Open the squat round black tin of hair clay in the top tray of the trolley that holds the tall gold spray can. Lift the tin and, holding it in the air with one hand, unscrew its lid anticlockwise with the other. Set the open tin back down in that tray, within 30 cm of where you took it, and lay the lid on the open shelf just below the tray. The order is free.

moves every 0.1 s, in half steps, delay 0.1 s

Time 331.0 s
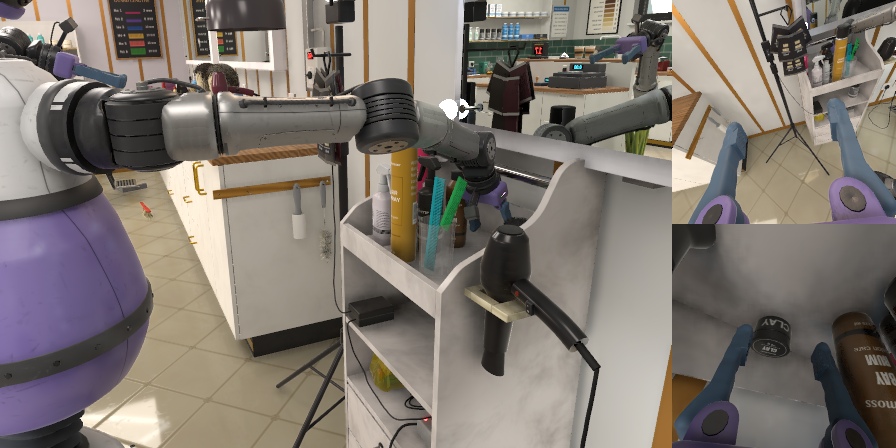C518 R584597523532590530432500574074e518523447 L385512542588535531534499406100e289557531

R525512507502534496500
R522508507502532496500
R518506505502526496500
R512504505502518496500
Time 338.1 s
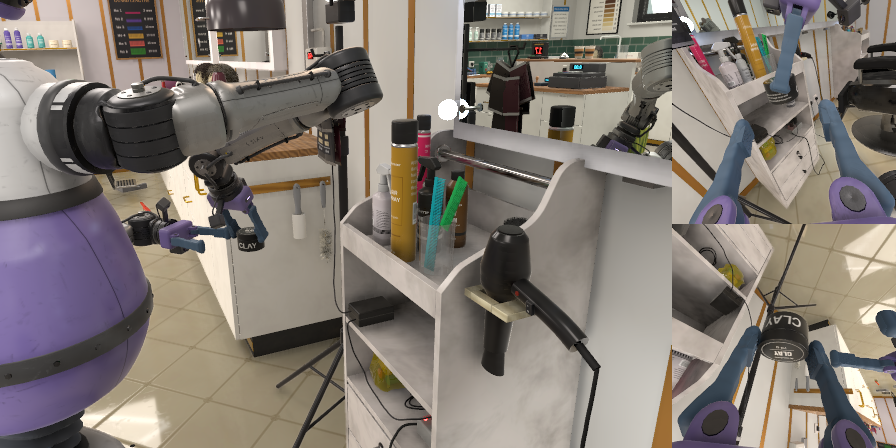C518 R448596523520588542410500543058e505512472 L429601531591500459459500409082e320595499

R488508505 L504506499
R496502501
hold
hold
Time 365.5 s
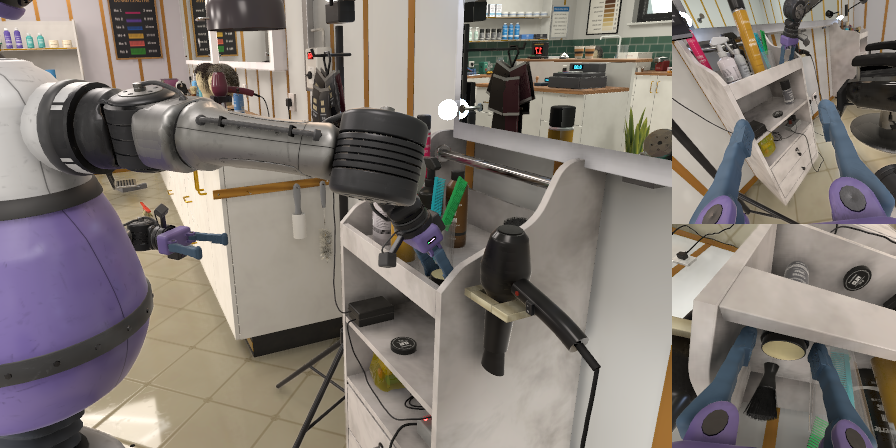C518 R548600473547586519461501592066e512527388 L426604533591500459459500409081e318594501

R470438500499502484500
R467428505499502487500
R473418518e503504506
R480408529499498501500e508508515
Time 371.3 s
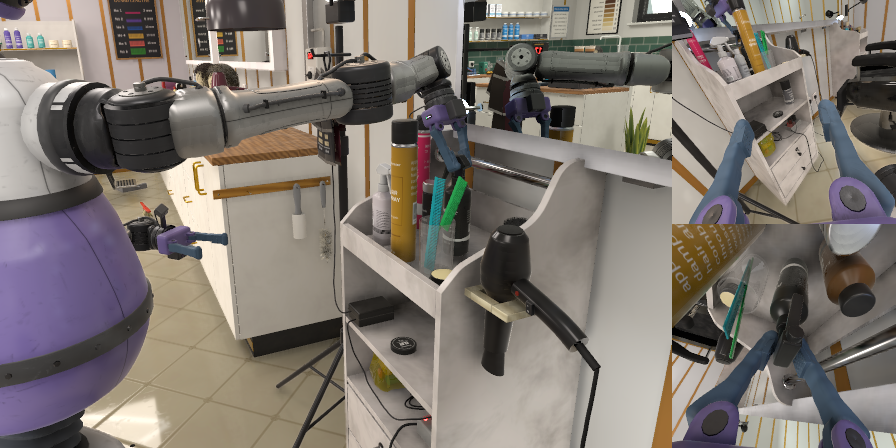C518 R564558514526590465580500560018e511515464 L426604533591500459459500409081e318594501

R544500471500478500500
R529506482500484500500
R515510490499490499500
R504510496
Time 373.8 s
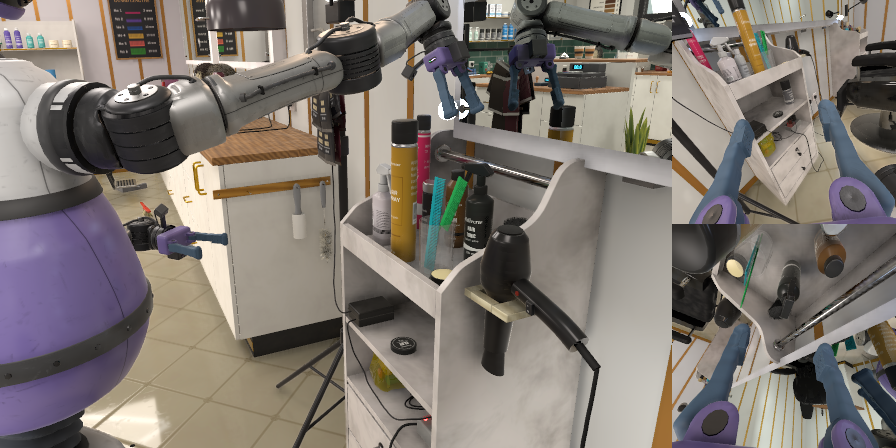C518 R563530517531590469570500571081e506502467 L426604533591500459459500409081e318594501

R497488503500500500500
hold
hold
hold
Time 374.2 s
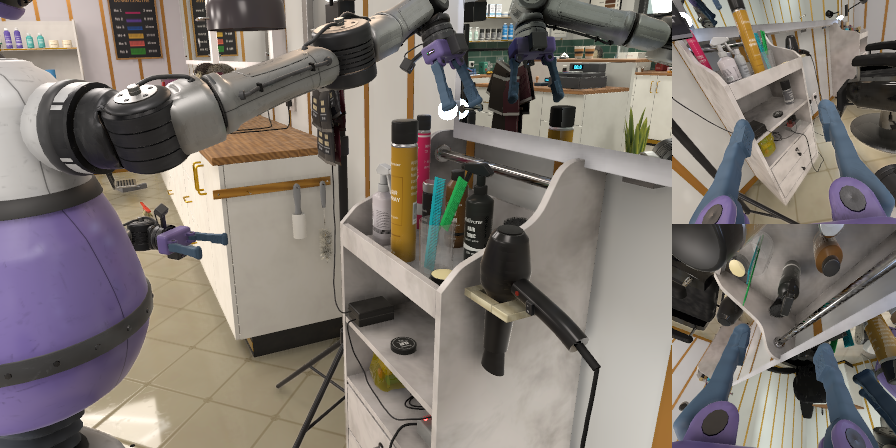C518 R563527517531590469570500571081e504500469 L426604533591500459459500409081e318594501

R500500500
hold
hold
hold
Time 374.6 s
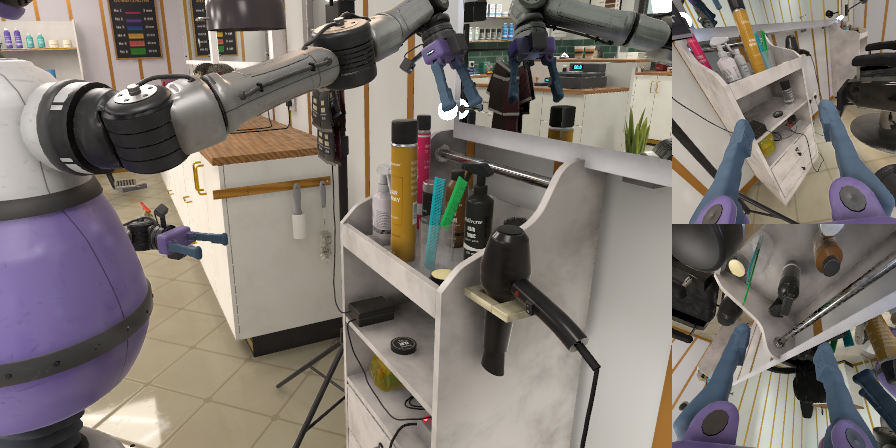C518 R563527517531590469570500571081e504500470 L426604533591500459459500409081e318594501

hold
hold
hold
hold
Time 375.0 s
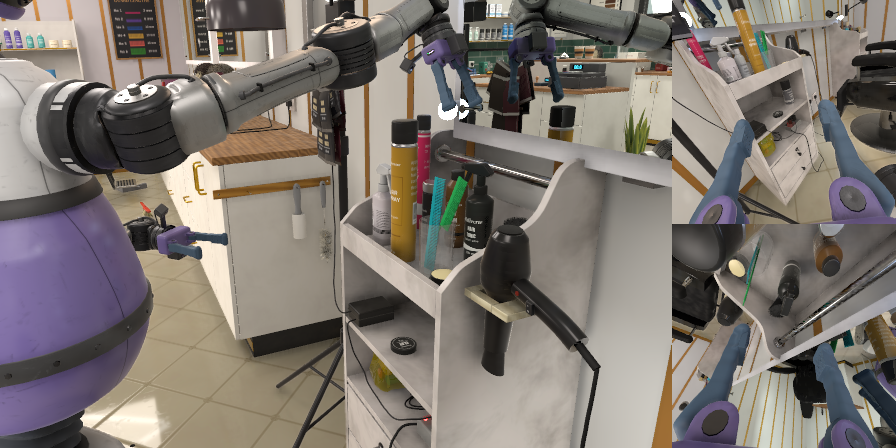C518 R563527517531590469570500571081e504500470 L426604533591500459459500409081e318594501

done
